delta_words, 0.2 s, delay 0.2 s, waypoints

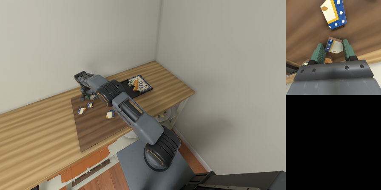R -391 617 506, 0 100 0, -99 0 -17, 52. Base. Camera 646, 0 76 64, 100 0 0

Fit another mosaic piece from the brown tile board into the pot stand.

R up 4 tipaway 0 close 4 B500500500
